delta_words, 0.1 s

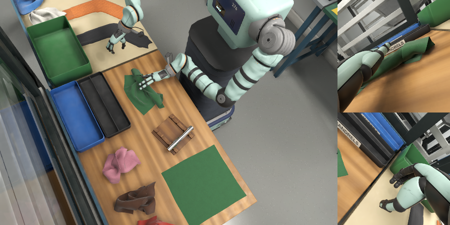R -161 1039 787, 0 100 0, -87 0 -49, 40, tips 12 13 105, 18 65 105, 3 66 106. L -5 1149 671, -52 85 -6, 62 43 65, 25, tips 47 -87 63, 23 -120 82, 3 -129 86. Base. Camera 1938, 8 91 40, 100 -8 0

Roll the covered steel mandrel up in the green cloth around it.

R right 0 open 1t500500500i500500500m500500500 L right 13 away 10 tipaway 0 close 1t501500500i500500500m500501501 B500500500
